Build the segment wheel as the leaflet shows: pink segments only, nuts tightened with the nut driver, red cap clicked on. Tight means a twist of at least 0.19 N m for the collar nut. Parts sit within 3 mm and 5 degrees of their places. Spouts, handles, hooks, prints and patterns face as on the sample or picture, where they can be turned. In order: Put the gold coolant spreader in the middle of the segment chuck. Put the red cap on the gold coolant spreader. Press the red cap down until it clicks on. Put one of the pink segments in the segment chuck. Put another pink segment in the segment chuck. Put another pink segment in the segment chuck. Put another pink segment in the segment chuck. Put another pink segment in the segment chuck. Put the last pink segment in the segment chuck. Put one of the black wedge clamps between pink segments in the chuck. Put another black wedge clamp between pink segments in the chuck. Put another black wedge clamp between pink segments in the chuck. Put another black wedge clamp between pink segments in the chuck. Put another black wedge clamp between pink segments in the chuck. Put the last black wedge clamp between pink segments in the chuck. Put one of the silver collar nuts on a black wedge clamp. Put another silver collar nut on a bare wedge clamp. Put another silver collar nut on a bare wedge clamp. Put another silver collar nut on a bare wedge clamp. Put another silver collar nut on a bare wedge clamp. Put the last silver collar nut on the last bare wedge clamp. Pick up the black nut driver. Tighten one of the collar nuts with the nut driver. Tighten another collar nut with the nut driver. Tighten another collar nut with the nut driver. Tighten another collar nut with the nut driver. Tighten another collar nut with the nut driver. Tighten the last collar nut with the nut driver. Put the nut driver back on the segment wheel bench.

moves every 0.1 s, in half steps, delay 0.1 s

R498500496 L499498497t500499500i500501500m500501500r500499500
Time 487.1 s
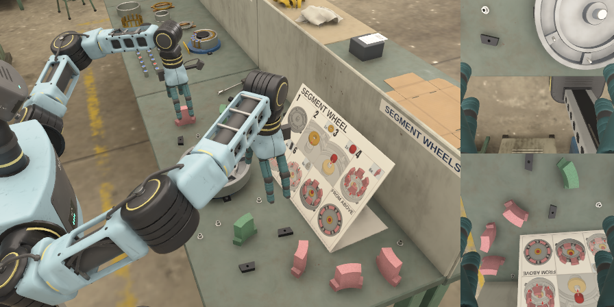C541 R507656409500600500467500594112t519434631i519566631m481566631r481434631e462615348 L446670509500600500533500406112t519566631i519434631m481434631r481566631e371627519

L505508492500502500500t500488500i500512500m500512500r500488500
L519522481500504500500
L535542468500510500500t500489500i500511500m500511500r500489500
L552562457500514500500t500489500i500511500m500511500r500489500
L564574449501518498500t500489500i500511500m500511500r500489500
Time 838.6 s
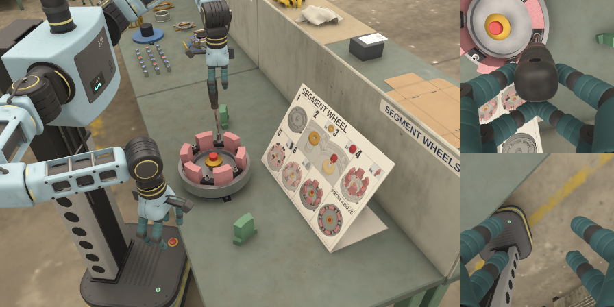C541 R447681393501600500461500408058t519463631i519537631m481536631r481464631e372621375 L477658510496600499509501600025t518520630i519479631m481495626r481505626e452595582

L484500480500668500500e514518478
L480500484500666500500e510516484
L476500490500666500500e508516490
L474500494500666500500e506516498
L472500500500666500500e504516506
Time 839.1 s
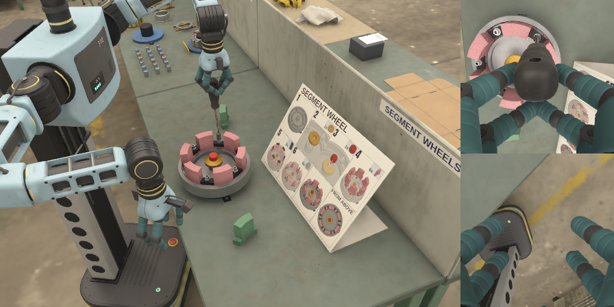C541 R447681393501600500461500408058t519463631i519537631m481536631r481464631e372621375 L475658506498600504594501535025t518520630i519479631m481495626r481505626e455598578

L472500506500666500500e502516512
L474500512500666500500e500518520
L476500516500662500500e498518524
L482498514500622500500e498514520
L488498510500574500500e498508512
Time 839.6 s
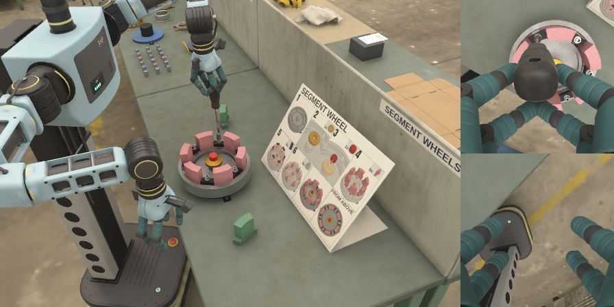C541 R447681393501600500461500408058t519463631i519537631m481536631r481464631e372621375 L470658507502600504573501431025t518520630i519479631m481495626r481505626e455601580

hold
hold
hold
hold
L498494502500496500500
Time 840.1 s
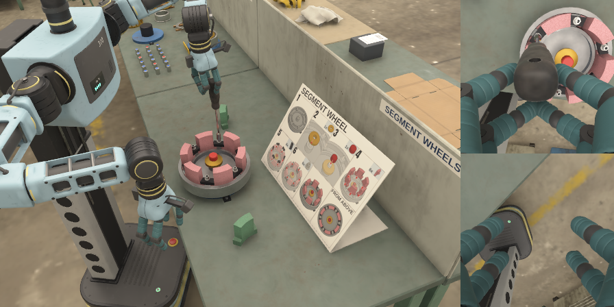C541 R447681393501600500461500408058t519463631i519537631m481536631r481464631e372621375 L469658508503600503547501412025t518520630i519479631m481495626r481505626e455602582

L500492502500488500500
L502492498500460500500
L504494492500424498500
L510496490500388498500t500476490i499540477r500480487e504486474
L516498490500364498500e502482474
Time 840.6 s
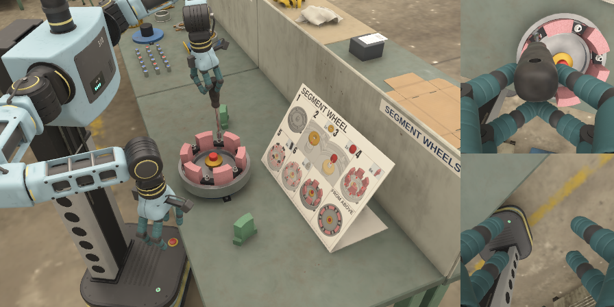C541 R447681393501600500461500408058t519463631i519537631m481536631r481464631e372621375 L470658507503600504567501426025t518520630i519479631m481495626r481505626e455602581

L520498492500350498500e500478476
L524498498500344500500e500484482
L524498504500342500500e498484488
L524498510500340500500e498490496
L522498514500340500500i499540477e496490502
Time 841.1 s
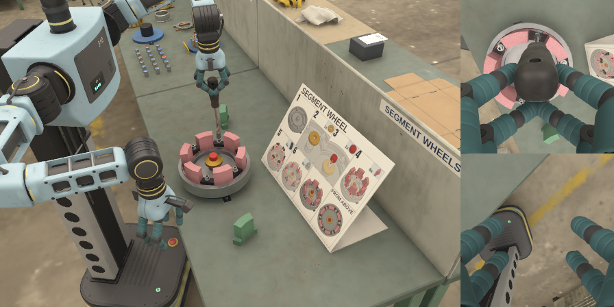C541 R447681393501600500461500408058t519463631i519537631m481536631r481464631e372621375 L474657506498600505599501517025t518520631i519479631m481495626r481505626e455598577

L520498518500340500500i499540477e492486508
L514498524500340500500i499540477e490486516
L510498526500340498500i499540477e486482520
L504498530500340500500i499540477e484482526
L500498530500340500500i499540477e482480528
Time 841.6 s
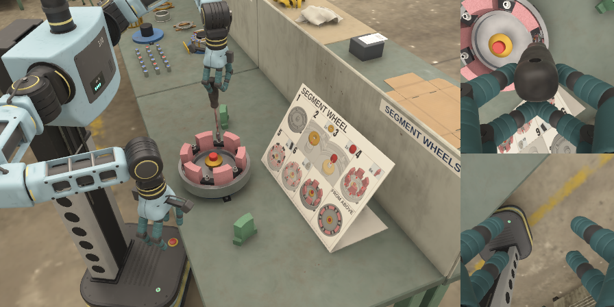C541 R447681393501600500461500408058t519463631i519537631m481536631r481464631e372621375 L477657509495600501532500595025t518520631i519479631m481495626r481505626e453596580

L494498530500338500500i499540477e480478528
L488498528500338500500i499540477e478476528
L482498524500340500500i499540477e476474526
L478498520500340500500i499540477e474470522
L474498516500340500500i499540477e474468514
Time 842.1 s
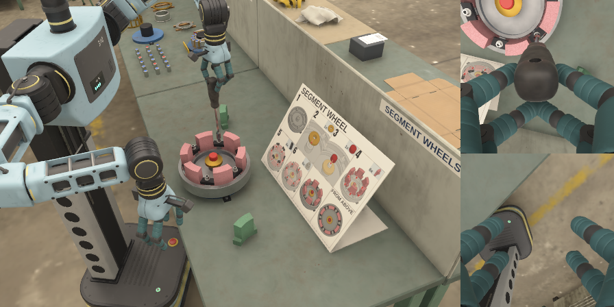C541 R447681393501600500461500408058t519463631i519537631m481536631r481464631e372621375 L476657514497600497431501573025t518520631i519479631m481495626r481505626e449591585

L472498510498340500500i499540477e474464508
L472498504498340500500i499540477e474460500
L472498500498338500500i499540477e476458490
L472498494500338500500i499540476e478454478
L474498490500338500500i499540476e478452466
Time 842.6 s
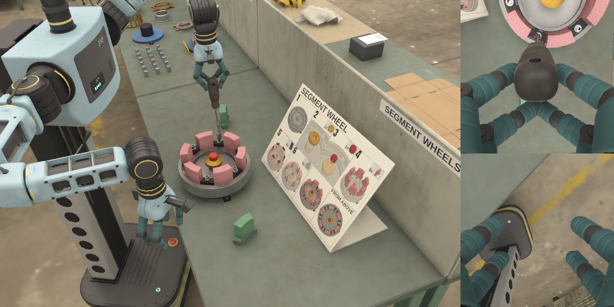C541 R447681393501600500461500408058t519463631i519537631m481536631r481464631e372621375 L472657515502600496403501474025t518520631i519479631m481495626r481505626e444584587

L478498484500340500500i499540476e478450456
L484498480498340500500i499540476e477450446
L488498478498340500500i499540476e477452438
L494498478500346500500i499540476
L496498484500386500500i499540476
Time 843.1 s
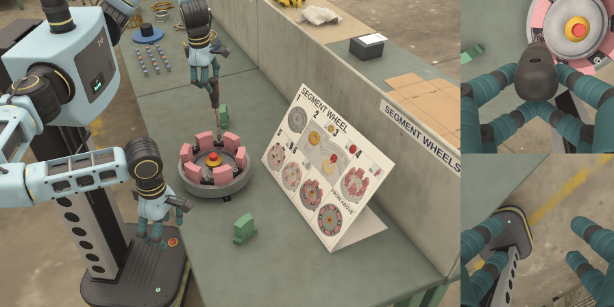C541 R447681393501600500461500408058t519463631i519537631m481536631r481464631e372621375 L468657511504600500477501403025t518520631i519479631m481495626r481505626e439574578

Li499540476
L498500498500472498500i498540476
Li498540476
Li498540476
Li498540476
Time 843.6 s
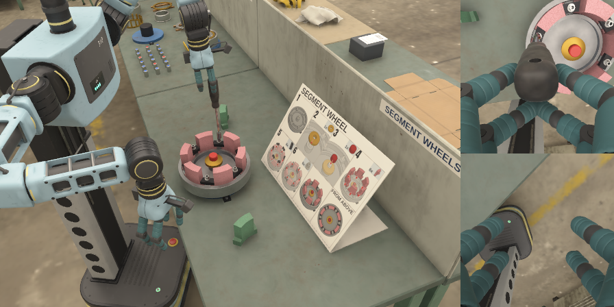C541 R447681393501600500461500408058t519463631i519537631m481536631r481464631e372621375 L468658509505600502516501401025t518520631i519479631m481495626r481505626e437570572

Li498540476
Li498540476
L496498502500502500500i498540476
L494498502500508500500i498540476
L492502504500520500500i498540476
L494504508500538500500i498540476
L496506516500576500500i498540476
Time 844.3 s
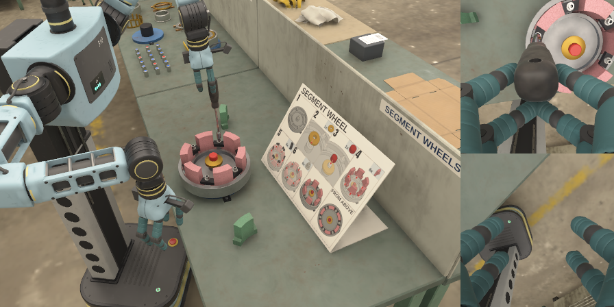C541 R447681393501600500461500408058t519463631i519537631m481536631r481464631e372621375 L468658509505600502513501401025t518520631i519479631m481495626r481505626e437571573

L500504524498614500500i498540476e519534550
L506502528498642500500i498540476e521544558
L512502530500658500500i498540476e523550558
L516500526500664500500i498540476e525554550
L522498522500666500500i498540476e524554540
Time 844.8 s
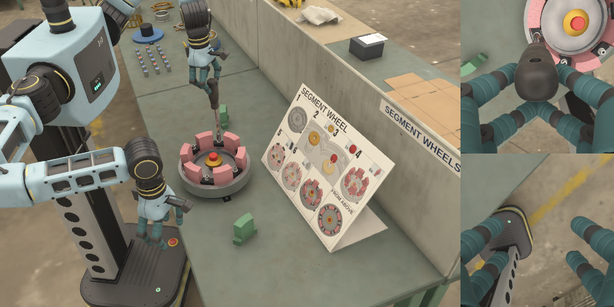C541 R447681393501600500461500408058t519463631i519537631m481536631r481464631e372621375 L468658513504600498444500417025t518520631i519479631m481495626r481505626e441577582

L524498516500666500500i498540476e524552528
L526500510500666500500i498540476e526550518
L528500502500666500500i498540476e528546506
L528500496500668500500i498540476e530542492
L526500490500668500500i498540476e530538482
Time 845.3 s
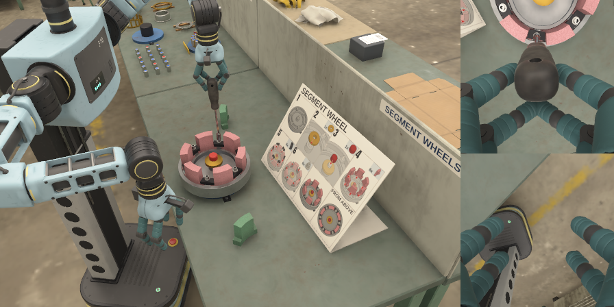C541 R447681393501600500461500408058t519463631i519537631m481536631r481464631e372621375 L473658515499600495401500514025t518520631i519479631m481495626r481505626e445587587

L522500484498668500500i498540476e528534478
L516500478498666500500i498540476e526528472
L510498476498666500500i498540476e526528468
L504498474500666500500i498540476e524526466
L498500472500668500500i498540476e522524464
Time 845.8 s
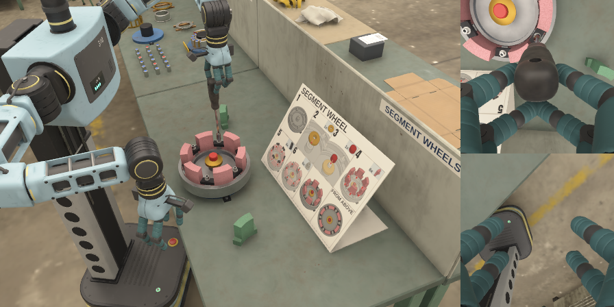C541 R447681393501600500461500408058t519463631i519537631m481536631r481464631e372621375 L478658512495600498469500595025t518520631i519479631m481495626r481505626e451593583

L492500472500668500500i498540476e520524468
L486498474498668500500i498540476e516518472
L478498480500666500500i498540476e512516478
L474498484500666500500i498540476e510516484
L470498490500666500500i498540476e506514496
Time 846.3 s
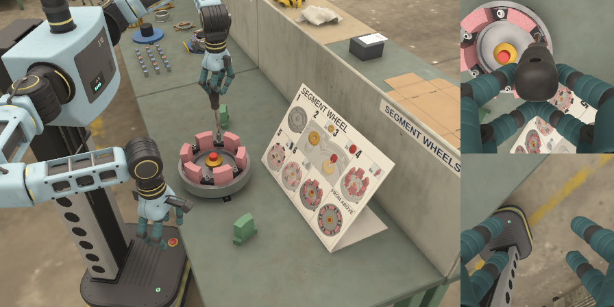C541 R447681393501600500461500408058t519463631i519537631m481536631r481464631e372621375 L476659506496600503573500569025t518520631i519479631m481495626r481505626e454597577

L468498494498666500500i498540476e506516498
L468500502500666500500i498540476e502514510
L468500508500666500500i498540476e500514518
L472498516500666500500i498540476e498516524
L476498520500658502500i498540476e498520528
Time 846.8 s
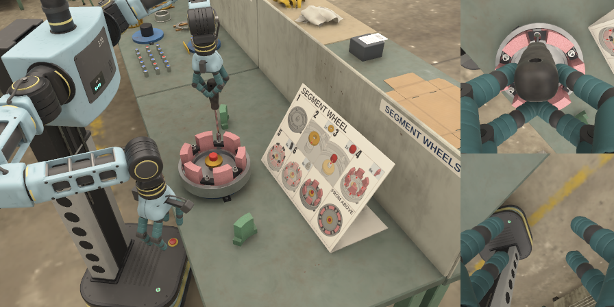C541 R447681393501600500461500408058t519463631i519537631m481536631r481464631e372621375 L471659505502600505594500465025t518520631i519479631m481495626r481505626e455600578

L482498516500618502500i498540476e498514522
Li498540476
Li498540476
Li498540476
Li498540476
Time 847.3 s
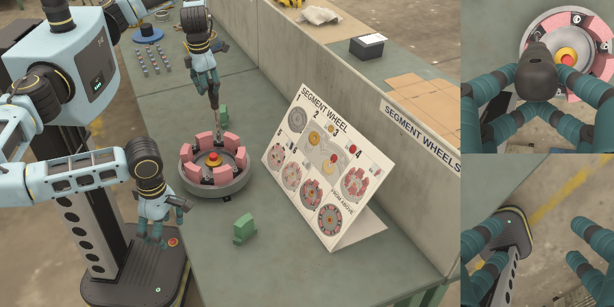C541 R447681393501600500461500408058t519463631i519537631m481536631r481464631e372621375 L468659507504600503546501411025t518520631i519479631m481495626r481505626e455602582

Li498540476
L498498504i498540476
L498494504500498498500i498540476
L500492502500490498500i498540476
L504490498500460500500i498540476
L508494494500424500500i498540476
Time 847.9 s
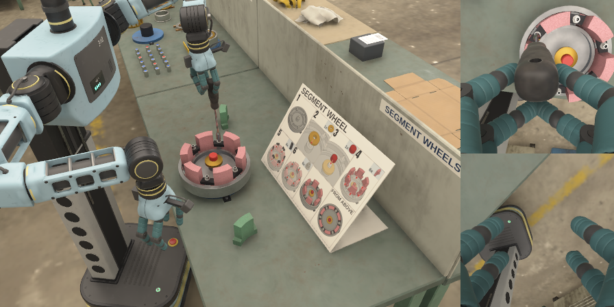C541 R447681393501600500461500408058t519463631i519537631m481536631r481464631e372621375 L468658507504600503548500412025t518520631i519479631m481495626r481505626e455602582

L514496492498388500500i498540476e502488480
L518498490498364500500i498540476e502486476
L522498494498350500500i498540476e500482480
L524498498500344500500i498540476e500484482
L524498502500342500500i498540476e498484488
